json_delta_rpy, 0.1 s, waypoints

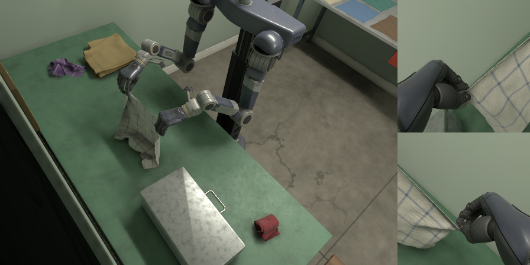R 572 -127 1039, 44 15 -88, 84 27 47, 0, tips 16 50 120, 23 55 125, 3 55 124, -13 52 122, -28 54 110. L 573 132 1039, 45 -14 -88, -85 26 -47, 0, tips 14 -42 125, 22 -50 126, 4 -49 125, -13 -47 122, -28 -49 109. Base. Camera 986 754 2041, -43 -41 -80, -77 63 10

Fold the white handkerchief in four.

{"right": {"position": {"x": -6.8, "y": -0.4, "z": -6.7}, "rotation": {"roll": -1.1, "pitch": 2.6, "yaw": -0.5}, "thumb": {"thumb_x": 2.4, "thumb_y": 14.5, "thumb_z": -7.4}, "index": {"index_x": -3.0, "index_y": -12.9, "index_z": -5.6}, "middle": {"middle_x": 0.8, "middle_y": -5.6, "middle_z": -2.7}, "ring": {"ring_x": 0.0, "ring_y": 0.9, "ring_z": 0.0}, "little": {"little_x": 0.1, "little_y": 0.0, "little_z": 0.0}}, "left": {"position": {"x": -7.8, "y": 0.4, "z": -6.7}, "rotation": {"roll": 0.5, "pitch": 3.0, "yaw": -0.7}, "thumb": {"thumb_x": 4.3, "thumb_y": -30.6, "thumb_z": -14.8}, "index": {"index_x": -2.5, "index_y": 17.5, "index_z": -7.6}, "middle": {"middle_x": 1.1, "middle_y": 8.9, "middle_z": -4.5}, "ring": {"ring_x": 0.0, "ring_y": -0.5, "ring_z": 0.0}, "little": {"little_x": 0.1, "little_y": 0.0, "little_z": 0.0}}, "base": {"forward": 0.0, "left": -0.5, "turn_left": 0.0}}
